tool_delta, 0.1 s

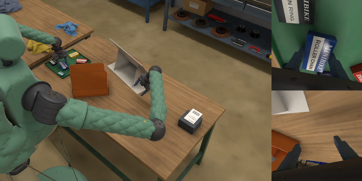R 34 1356 1346, -50 86 6, 56 38 -74, 80. L -599 1450 1724, 11 98 -18, 82 1 57, 56. Base. Camera 2251, 1 71 70, 100 -1 0

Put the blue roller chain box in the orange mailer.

R500500500 L492500472500500500490 B500500500
